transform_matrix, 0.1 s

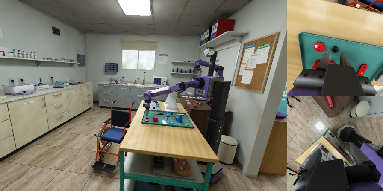R 361 -200 461, 0 0 -100, -94 -35 0, 94. L 236 786 59, 1 0 -100, 76 -65 0, 37. Base. Camera -731 1505 523, 81 -55 -22, -55 -83 5
right matrix: 0.345 -0.938 0.002 0.361 -0.938 -0.345 0.001 -0.200 -0.001 -0.002 -1.000 0.461; gripper: 0.094
left matrix: 0.645 0.764 0.006 0.236 0.764 -0.645 0.000 0.786 0.004 0.004 -1.000 0.059; gripper: 0.037
base: 0.000 0.000 0.000

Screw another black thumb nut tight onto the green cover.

right matrix: 0.345 -0.938 0.002 0.361 -0.938 -0.345 0.002 -0.200 -0.001 -0.002 -1.000 0.461
left matrix: 0.646 0.763 0.006 0.237 0.763 -0.646 0.000 0.785 0.004 0.004 -1.000 0.037
